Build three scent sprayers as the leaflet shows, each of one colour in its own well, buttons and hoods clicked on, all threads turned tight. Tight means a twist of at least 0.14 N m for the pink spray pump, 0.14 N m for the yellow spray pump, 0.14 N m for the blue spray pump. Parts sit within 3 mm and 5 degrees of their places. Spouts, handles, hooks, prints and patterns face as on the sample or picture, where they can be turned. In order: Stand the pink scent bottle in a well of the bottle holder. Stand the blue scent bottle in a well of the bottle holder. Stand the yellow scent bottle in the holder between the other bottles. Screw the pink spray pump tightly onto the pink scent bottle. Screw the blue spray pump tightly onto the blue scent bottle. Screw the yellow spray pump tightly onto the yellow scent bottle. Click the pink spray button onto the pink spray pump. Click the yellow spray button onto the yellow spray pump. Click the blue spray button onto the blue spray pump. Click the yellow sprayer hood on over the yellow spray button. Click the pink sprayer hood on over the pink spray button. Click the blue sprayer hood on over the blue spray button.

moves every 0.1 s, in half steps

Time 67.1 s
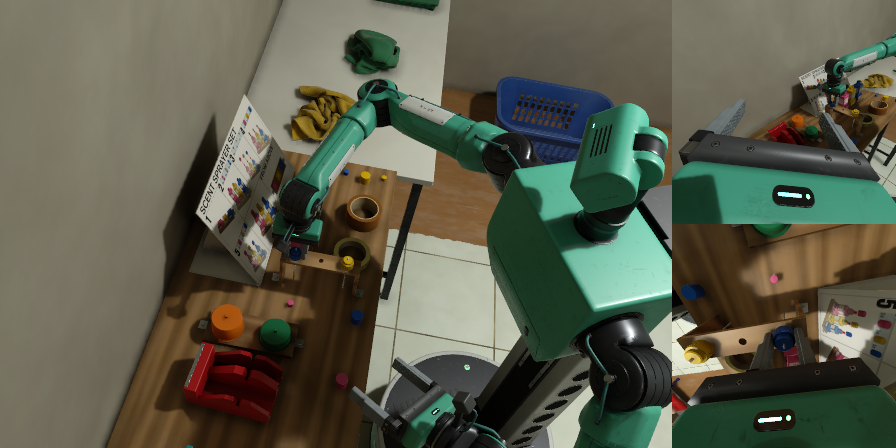C553 R506829474500600501401500517030e554770553 L541747358427512568567537565110e630816296

R503490500500500500490
R503472500499500501490
R501446501499496501500
R501422501500490500500
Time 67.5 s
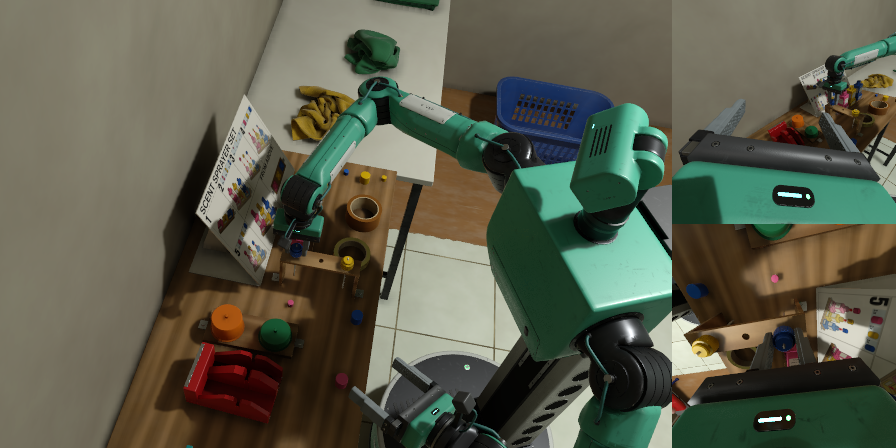C553 R506823474499600501401499515030e554768553 L541747358427512568567537565110e630816296

R501404501501480499500
R503396500501464499500
R504392507500454500500
R506394520500452500500
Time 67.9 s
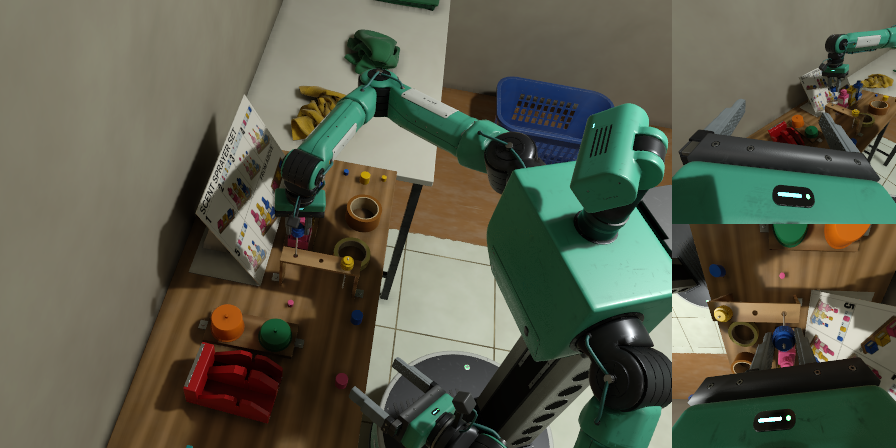C553 R506802474500600501400500492030e552761554 L541747358427512568567537565110e630816296

R508408544500452500500
R512428569500452500500
R514450590500452500500
R516468600501452499500
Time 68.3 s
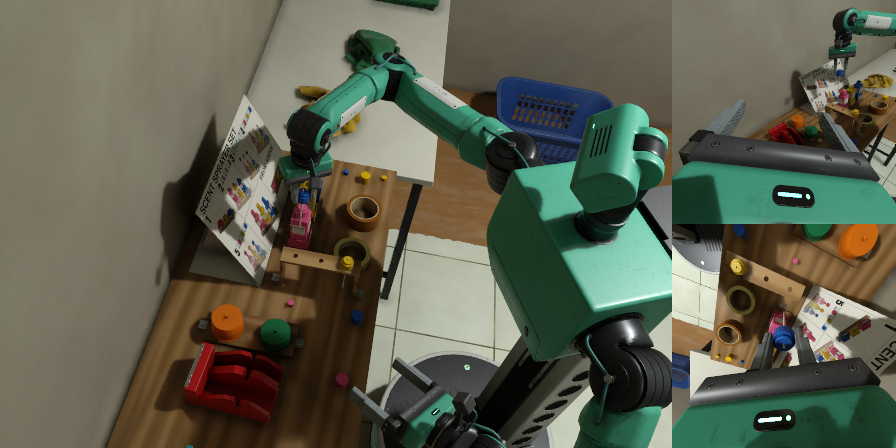C553 R508786488499600500410500457030e560754562 L541747358427512568567537565110e630816296

R516482606501452499500
R514490604501452499500
R516496606501450501500
R516500603501450501500
